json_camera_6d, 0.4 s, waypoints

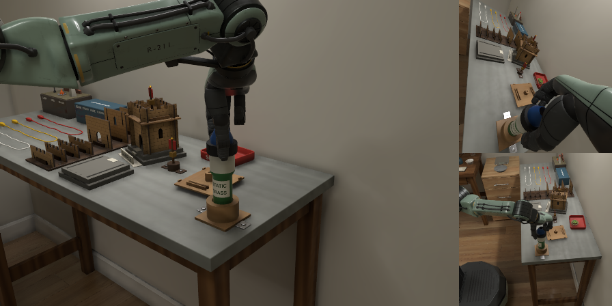R -15 -19 776, 2 94 34, -9 -34 94, 66, tips 19 13 149, 31 99 150, 8 99 150, -13 48 80. Base. Camera 405, -1 -94 -34
{"arm": {"position": [-0.015, -0.019, 0.776], "rotation": [-0.996, 0.052, -0.072, -0.086, -0.339, 0.937], "gripper": 0.066, "thumb": [0.019, 0.013, 0.149], "index": [0.031, 0.099, 0.150], "middle": [0.008, 0.099, 0.150], "ring": [-0.013, 0.048, 0.080]}, "base": [0.000, 0.000, 0.000]}

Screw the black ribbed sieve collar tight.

{"arm": {"position": [-0.015, -0.020, 0.776], "rotation": [-0.717, 0.247, -0.652, -0.697, -0.234, 0.678], "gripper": 0.066, "thumb": [0.019, 0.013, 0.149], "index": [0.031, 0.098, 0.150], "middle": [0.008, 0.100, 0.150], "ring": [-0.013, 0.049, 0.079]}, "base": [0.000, 0.000, 0.000]}
